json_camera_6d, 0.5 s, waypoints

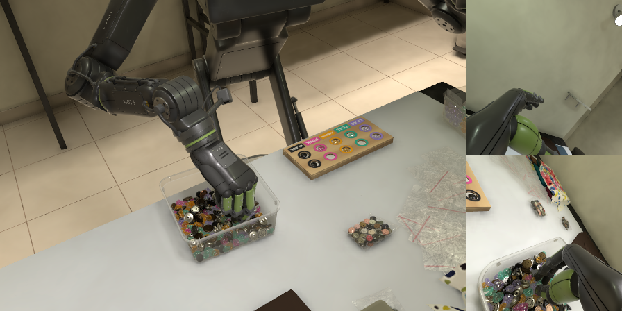R 4 100 798, 1 85 53, 80 31 -51, 3, tips 12 34 126, 24 52 126, 6 52 126, -10 40 66, -21 39 59. L 310 -244 600, -78 52 -36, -55 -28 78, 96, tips 15 12 123, 21 -106 124, 4 -106 125, -13 -107 122, -28 -104 102. Camera 602, -9 -78 -62
{"right": {"position": [0.004, 0.100, 0.798], "rotation": [0.596, -0.430, 0.678, 0.803, 0.311, -0.508], "gripper": 0.003, "thumb": [0.012, 0.034, 0.126], "index": [0.024, 0.052, 0.126], "middle": [0.006, 0.052, 0.126], "ring": [-0.010, 0.040, 0.066], "little": [-0.021, 0.039, 0.059]}, "left": {"position": [0.310, -0.244, 0.600], "rotation": [-0.307, -0.805, -0.507, -0.551, -0.284, 0.785], "gripper": 0.096, "thumb": [0.015, 0.012, 0.123], "index": [0.021, -0.106, 0.124], "middle": [0.004, -0.106, 0.125], "ring": [-0.013, -0.107, 0.122], "little": [-0.028, -0.104, 0.102]}}

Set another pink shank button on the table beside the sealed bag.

{"right": {"position": [0.001, 0.090, 0.790], "rotation": [0.595, -0.437, 0.675, 0.804, 0.314, -0.505], "gripper": 0.000, "thumb": [0.015, 0.044, 0.123], "index": [0.022, 0.048, 0.124], "middle": [0.006, 0.049, 0.123], "ring": [-0.010, 0.040, 0.060], "little": [-0.020, 0.040, 0.055]}, "left": {"position": [0.310, -0.243, 0.599], "rotation": [-0.308, -0.805, -0.507, -0.551, -0.284, 0.785], "gripper": 0.096, "thumb": [0.015, 0.012, 0.123], "index": [0.021, -0.106, 0.124], "middle": [0.004, -0.106, 0.125], "ring": [-0.013, -0.107, 0.122], "little": [-0.028, -0.104, 0.102]}}
